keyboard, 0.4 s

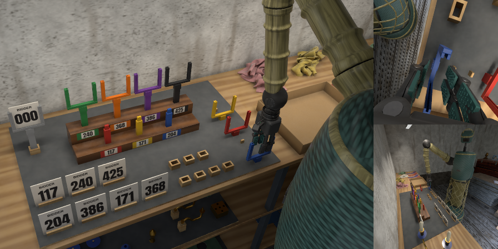R 370 1023 1074, 1 100 1, -45 -1 89, 36. Base. Camera 1121, 5 66 75, 100 -8 0

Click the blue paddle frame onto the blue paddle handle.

> f51
